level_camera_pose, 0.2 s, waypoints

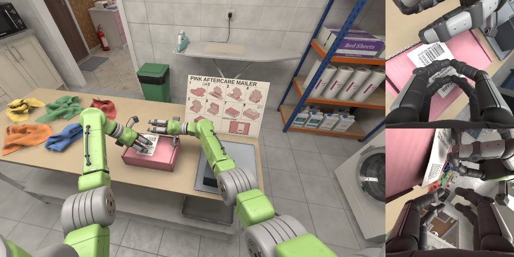R -196 564 550, -97 15 20, -24 -82 -53, 19, tips 18 -17 146, 18 18 147, -18 18 147, -18 -17 146. L -213 604 467, 55 82 17, 63 -27 -73, 0, tips 18 7 146, 18 -6 146, -18 -3 143, -18 9 146. Base. Head 0 46. Camera 1518, 0 72 69, 100 0 0
R451641387403515520476418447019t500500500i500500500m500500500r500500500 L447651367555582517563473427000t500500500i500500500m500500500r500500500 B500500500 E500500

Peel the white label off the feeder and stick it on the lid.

R451641388403515520476418447020t500499500 L447654366555582517563473427000t500497499i500503499m500499502r500493498
